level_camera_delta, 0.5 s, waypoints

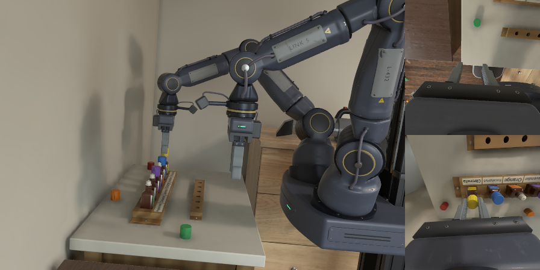R -106 273 1241, 0 100 0, 2 0 -100, 24. L 91 210 796, 0 100 0, 3 0 100, 46. Base. Camera 383, 1 17 99, 100 -8 0

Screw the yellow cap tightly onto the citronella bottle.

R500520500500500500491 L501500500 B500500500
